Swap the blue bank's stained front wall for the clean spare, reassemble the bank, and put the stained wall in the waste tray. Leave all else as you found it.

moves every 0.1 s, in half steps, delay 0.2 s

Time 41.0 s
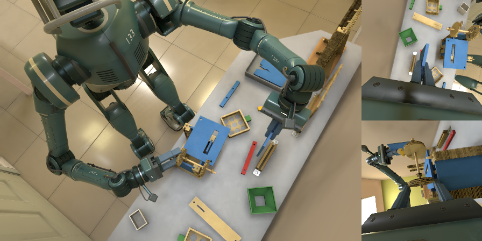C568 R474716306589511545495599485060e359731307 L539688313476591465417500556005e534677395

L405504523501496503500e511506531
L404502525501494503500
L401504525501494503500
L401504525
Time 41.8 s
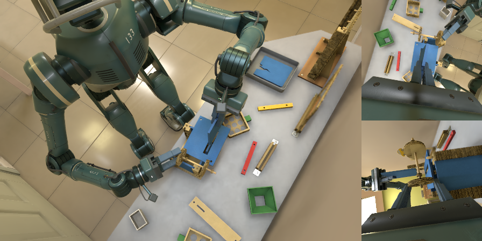C568 R474716306589511545495599485060e359731307 L499687324479591463413500549005e536679400

L418504510
L433508495502498501500
L447510481502498501500
L461514471
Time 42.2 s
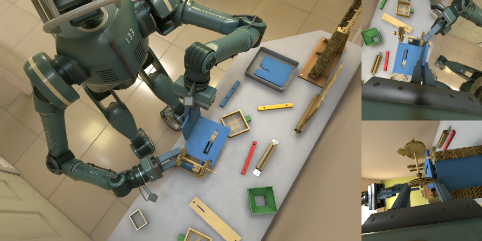C568 R474716306589511545495599485060e359731307 L480687328480590462412500547005e533679393

L470516466
L480518469
L487520477
L493522487
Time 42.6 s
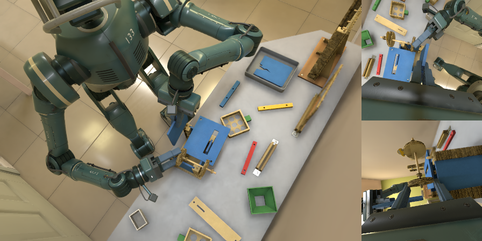C568 R474716306589511545495599485060e359731307 L472690322480591463411500546005e530679386

L498524495
L501524498
L504522497
L502518496
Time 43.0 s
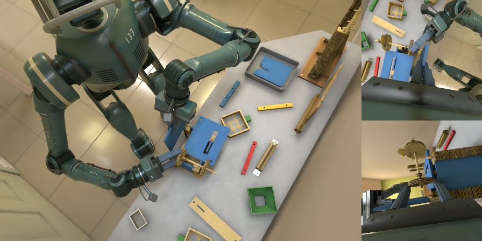C568 R474716306589511545495599485060e359731307 L471694320480591463411500546005e529681386

L501512498
L501506498
hold
hold
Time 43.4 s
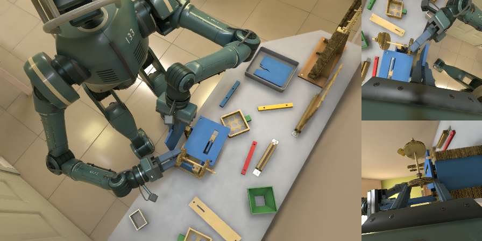C568 R474716306589511545495599485060e359731307 L471697320480591463411500546005e529683387

L507506495503500506500
L513508493507500513500
L519512490511500522500
L522512489514500525500
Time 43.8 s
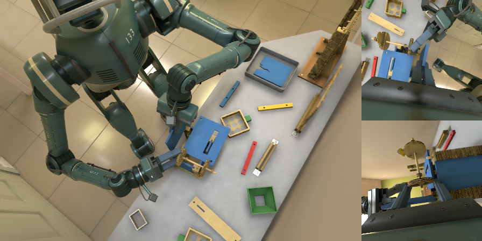C568 R474716306589511545495599485060e359731307 L472698320476590465411495546005e530684387

L516514490510498519500
L510512494506498510500
L505508496
L506510497
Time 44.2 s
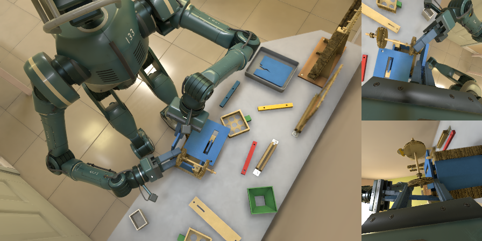C568 R474716306589511545495599485060e359731307 L475700318465589471413480545006e530687389

L509510496
L510510494
L510510494500500496500
L505510494500500491500
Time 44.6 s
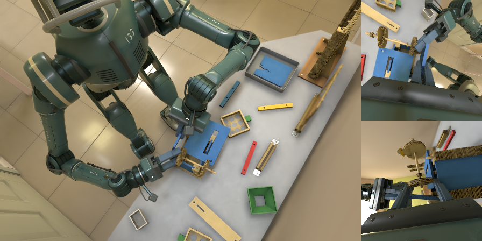C568 R474716306589511545495599485060e359731307 L475700318463588472413478545006e530688389

L497512496499500484500
L492512498500500478500
L488510496499500477500
L487510495497500480500
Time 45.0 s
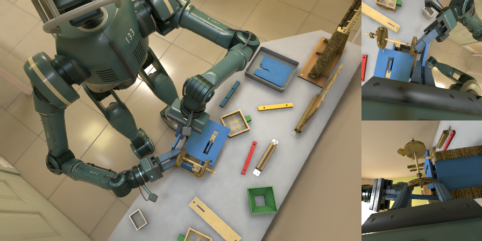C568 R474716306589511545495599485060e359731307 L474700318470591472412485546006e529686388

L488512498493500483500
L489510499490498488500
L494510503488498494500
L496512507488500496500
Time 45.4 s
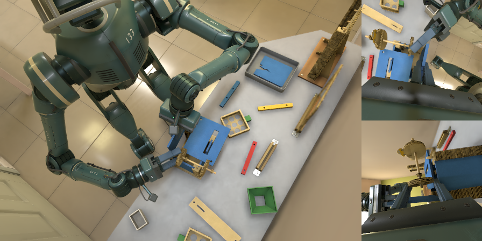C568 R474716306589511545495599485060e359731307 L471701318479592468411495546006e528684385

L499512506492500498500
L501512503496500498500
hold
hold
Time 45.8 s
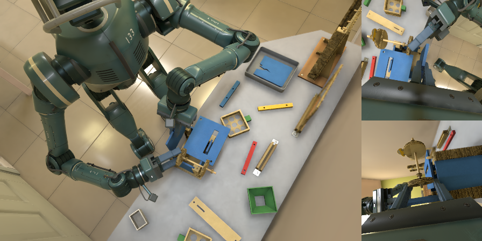C568 R474716306589511545495599485060e359731307 L470702320481591463411500546006e530686388

hold
L501512498
L501518498
L501528498500500500500
L501536498
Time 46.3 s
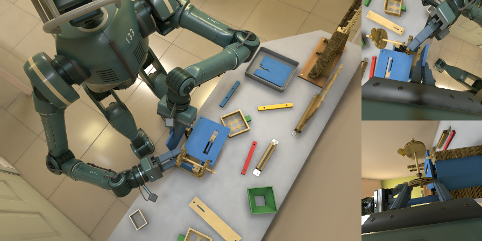C568 R474716306589511545495599485060e359731307 L470703320481591462411500546006e530686388

L501546498
L501554498
L501556498
L501558498
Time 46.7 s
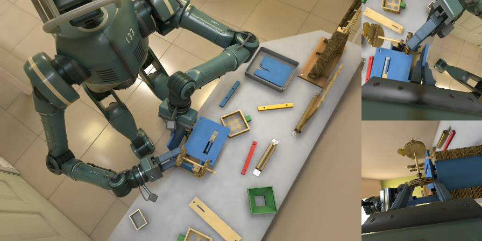C568 R474716306589511545495599485060e359731307 L470711320481590462411500546005e530690390

L501558498500500500500
L501558498
L499558497
L499556497
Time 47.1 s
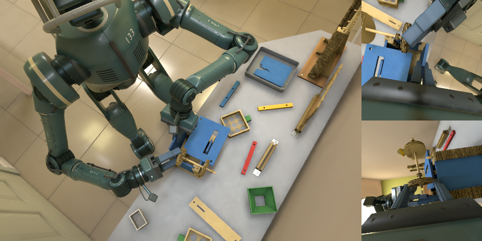C568 R474716306589511545495599485060e359731307 L470721320480590462411500546006e530696393

L499552497
L501546498
L501538498
L501532498
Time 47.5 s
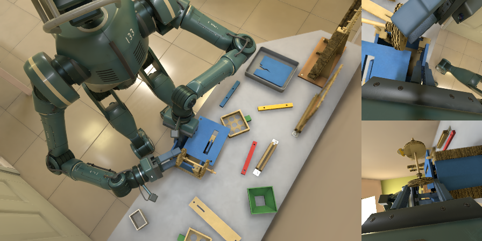C568 R474716306589511545495599485060e359731307 L470731320481590462411500546006e529700395

L499524497
L501522498
L501522498
hold
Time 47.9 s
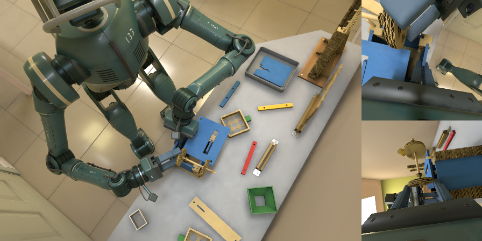C568 R474716306589511545495599485060e359731307 L470732320481590462411501546005e529701396

hold
L501514498
L501508498
L501506498
L501506498499500502512
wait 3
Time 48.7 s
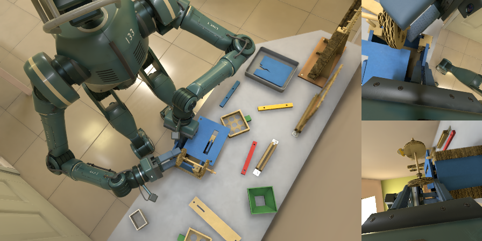C568 R474716306589511545495599485060e359731307 L470732320480590462411500546013e529702396

hold
hold
L501494498
L501482498
R500530500 L501466498
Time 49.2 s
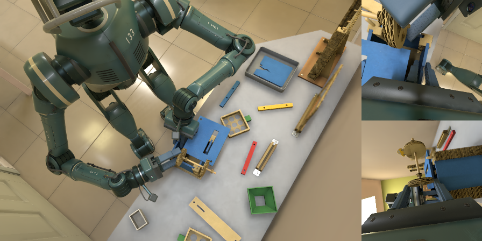C568 R474716306589511545495599485060e359731307 L470732320480590461411500546017e529701396

R500526500 L501454498
R500522500 L507448499499500502500
R500516500499500506500 L517450502496500503500
R500508500 L531462509491500504500
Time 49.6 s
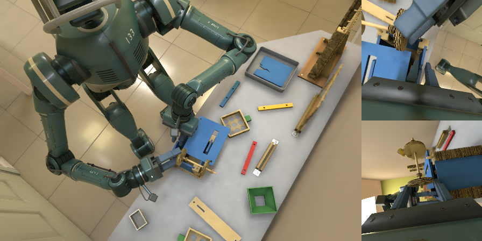C568 R474716306589512545494599485060e359731307 L471723320480590461411500546017e530697394

R500500500 L543472518485500508540
R499494497 L555482524480500512540
R497486494 L563488526477500513540
R493484487 L565494527476500512540
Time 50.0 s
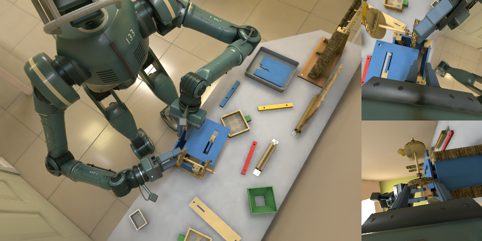C568 R474715306588514545492599485061e359730306 L479716324475584452411500546028e535696406

R490488481 L559496526478500511540
R488492476 L546498519484500510532
R488494476 L534502513487498507500
R490496481 L520506508
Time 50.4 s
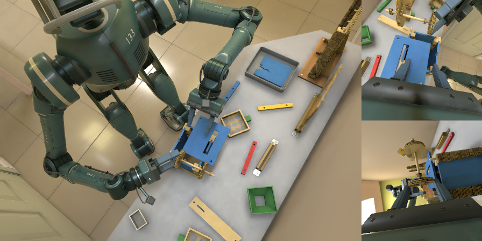C568 R472712302588514545492599485061e358728304 L492715329468573439411500546069e537697427

R493498487 L511508506496500503500
L504508502
L502508501
L500506500
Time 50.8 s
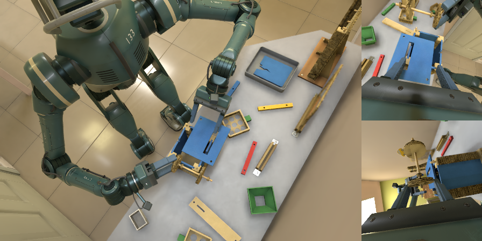C568 R471712300588514545492599485061e357728303 L494716330467571437411500546078e537698433

hold
hold
L500502500
hold
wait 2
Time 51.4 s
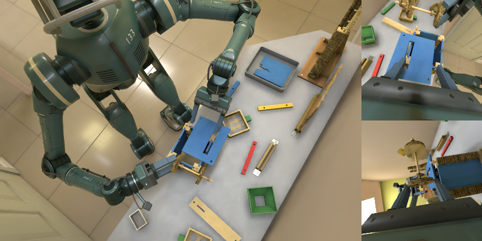C568 R471712300588514545492599485061e357728303 L494717330467571437411500546078e536698433

hold
hold
L499498502
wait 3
L498508499
L498514499
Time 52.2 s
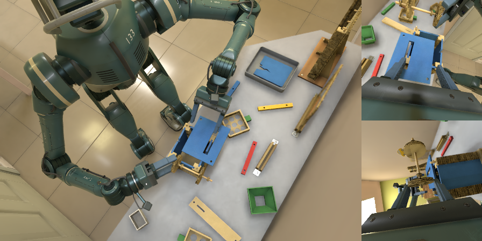C568 R471712300588514545492599485061e357728303 L494716330467571437411500546078e537698433

L498520499500502500500
L499522502
L499522502
L500518500
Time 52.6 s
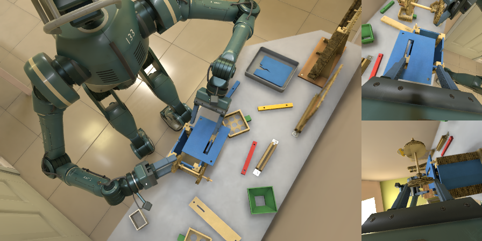C568 R471712300588514545492599485061e357728303 L494720330467571437411500546078e536699434

L501512498
L500508500
hold
hold
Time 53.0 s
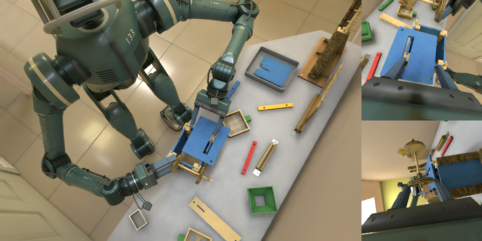C568 R471712300588514545492599485061e357728303 L494723330467571437411500546078e536700434

hold
L500500500500500500497
hold
L500500500500500500497
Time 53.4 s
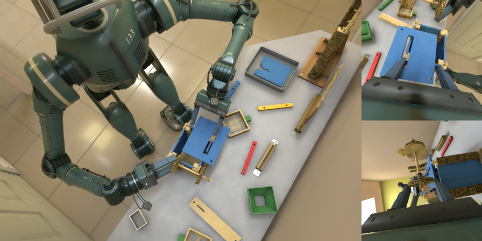C568 R471712300588514545492599485061e357728303 L494723330467571437411500546075e536700434

hold
L500500500500500500497
hold
L500500500500500500497
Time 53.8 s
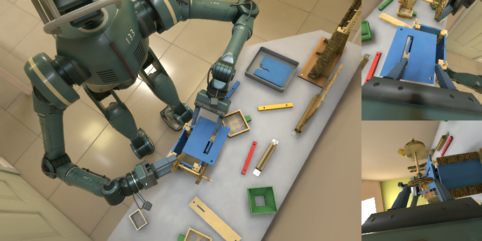C568 R471712300588514545492599485061e357728303 L494723330467571437411500546069e536700434

hold
hold
hold
L500496500
L500490500
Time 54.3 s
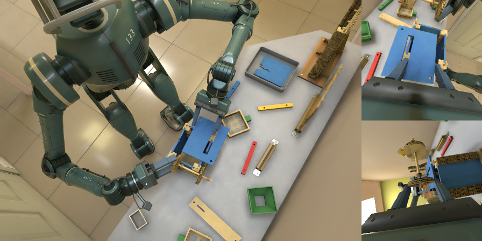C568 R471712300588514545492599485061e357728303 L494723330467571437411500546067e536700434

L503478499
L508468502
L521452504
L532440508
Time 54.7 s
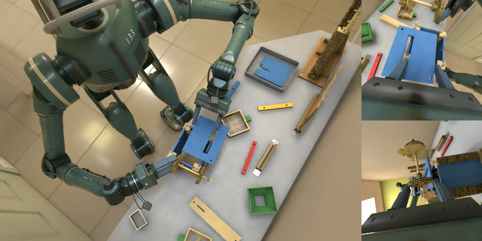C568 R471712300588514545492599485061e357728303 L494719330467571438411500546067e536699434

L540434510
L542432510
R499500502 L534446509
L516474504
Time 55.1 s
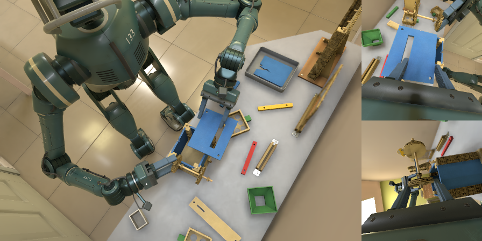C568 R471712300588514545492599485061e357728303 L502705332467571437411500546067e538693435

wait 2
L500500500
R499500502 L502498501
R499500506 L504494502
R499500515 L508488502
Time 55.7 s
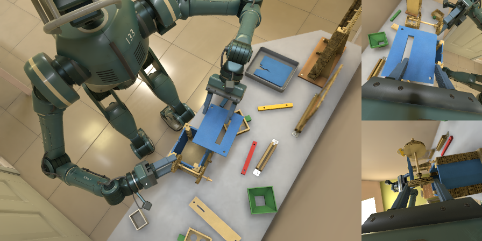C568 R471712300588514545492599485061e357728303 L504702333467571438411500546067e538691435

R497500528 L512480502
R496502538 L518472505
R495502549 L521466504
R494502555 L518470505
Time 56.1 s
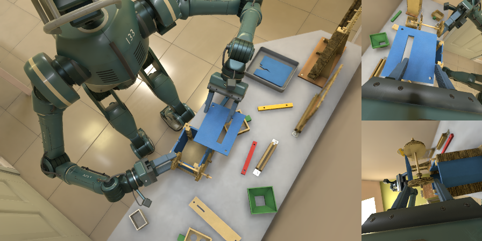C568 R470712304588514545492598485061e355728305 L506699333467571438411500547067e539690435

R492502559 L512478502
R492502559 L508486502
R493504557
R495508549500500500500
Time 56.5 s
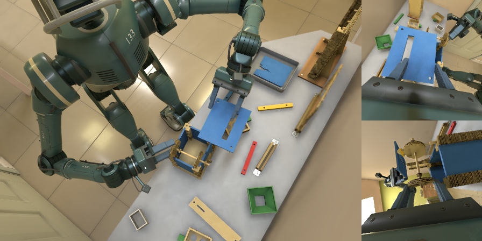C568 R469712316588514545492599485061e351729307 L510693334467571437411500546067e539688435

R496518534
R498528521
R499534511
R501534503
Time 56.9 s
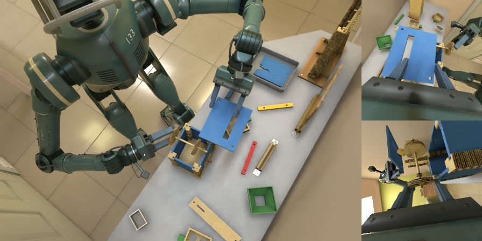C568 R468715325588514545492599485061e348730310 L510693334467571437411500546067e539688435

R500528500
R501520498
R500512500
R500508500
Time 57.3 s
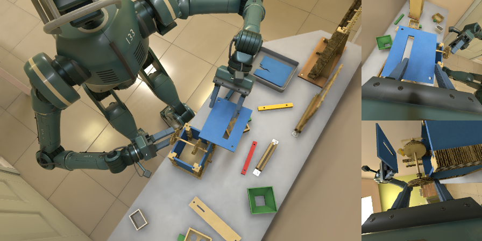C568 R468721326588514545492599485061e348732313 L510693334467571437411500546067e539688435

hold
R500504500
hold
R500502500
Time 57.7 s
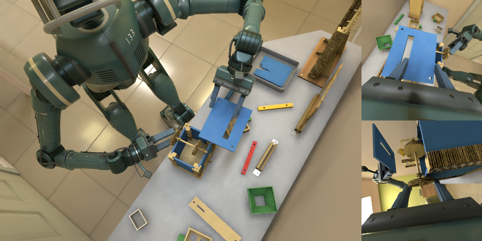C568 R468723326588514545492599485061e348732314 L510693334467571437411500546067e539688435

hold
hold
R498500499501502503500
R498498499503502504500
R496498498503500506500
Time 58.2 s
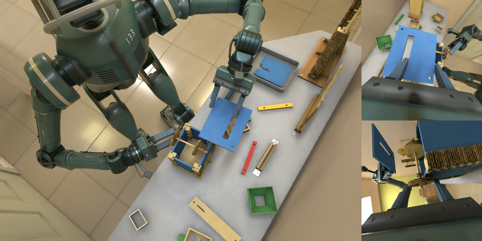C568 R468723326588515545491599485061e347732314 L510693334467571437411500546067e539688435

R496498498504500509500
R496502498
R498506499503500504500
R501508498
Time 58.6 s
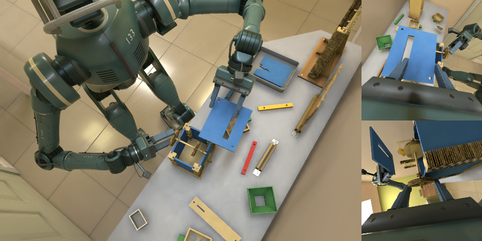C568 R467723325588518544487598488061e347731312 L510693334467571437411500546067e539688435

R505506498
R505506498
R504508497499500497500
R503510499497500494500
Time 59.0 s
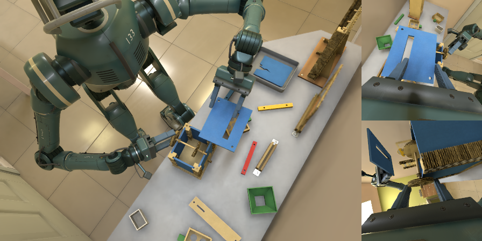C568 R467724325588518545486598488061e348731312 L510693334467571437411500546067e539688435

R501512498497500494500
R498514499497502494500
R498514499
R499512502497500496500
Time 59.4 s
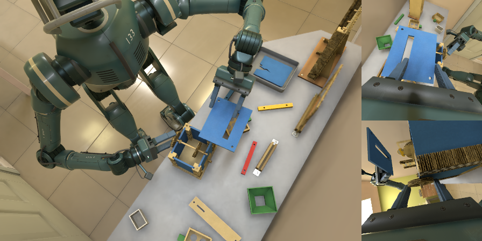C568 R468727325588515544490599486061e347733315 L510693334467571437411500546067e539688435

R500506500497500496500
hold
hold
R499500502
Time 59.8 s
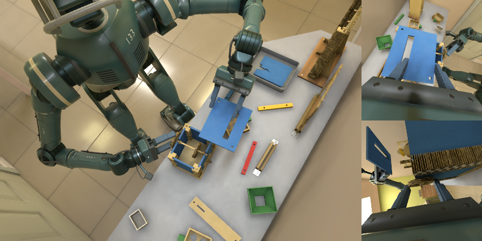C568 R467728325589514544492599485061e347734316 L510693334467571437411500546067e539688435

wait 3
L493504496
L483508493
L465516489
L449524485
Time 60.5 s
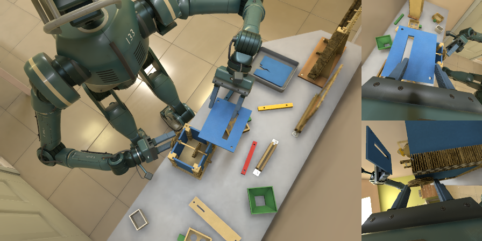C568 R467728325589514544492599485061e347734316 L508694334467571437411500546067e539688434

L432532478
L425536475501502498500
L423536476503502499500
L428536478
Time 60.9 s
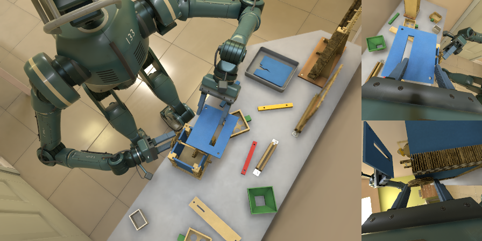C568 R467728325589514544492599485061e347734316 L495700329467571438412500547067e539692427

L442536481
L457538487
L475540492
L488540498
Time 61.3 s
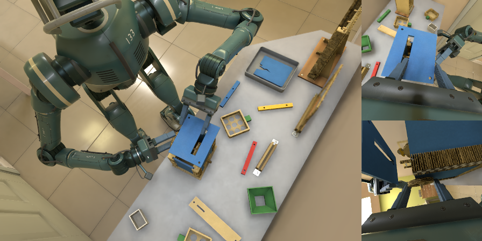C568 R467728325589514544492599485061e347734316 L483708325467572439412500547067e537697419

L498536499
L500530500
L502522501
L502514501
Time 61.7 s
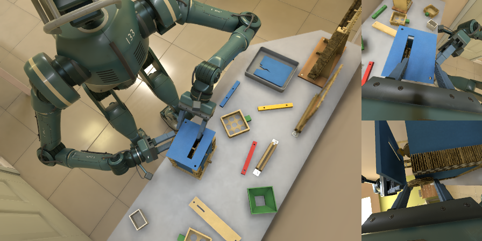C568 R467728325589514544492599485061e347734316 L481715325467572439412499547067e535701420

L500506500
L500504500
L500502500
hold
